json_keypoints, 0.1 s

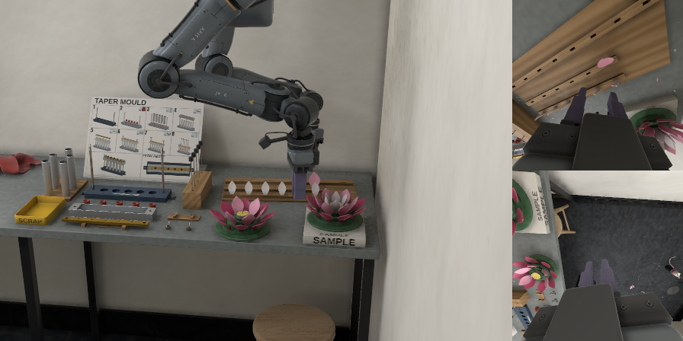R 142 -250 242, 0 0 -100, 0 -100 0, 15. L 268 297 118, -7 -8 -99, 68 -73 1, 41. Base. Camera -158 -1797 898, 11 93 -36, 99 -12 1
{"right": {"points": [141.9, -249.7, 361.8, 141.9, -232.4, 241.8, 141.9, -267.3, 241.8]}, "left": {"points": [275.8, 305.7, 237.7, 288.6, 274.2, 118.6, 246.7, 318.9, 118.1]}, "base": [0.0, 0.0, 0.000]}

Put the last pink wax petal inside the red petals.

{"right": {"points": [142.2, -249.5, 362.0, 142.2, -232.1, 241.9, 142.2, -267.1, 242.0]}, "left": {"points": [295.6, 322.2, 231.4, 321.6, 303.5, 111.7, 265.7, 328.4, 111.4]}, "base": [-0.2, -0.1, 0.000]}
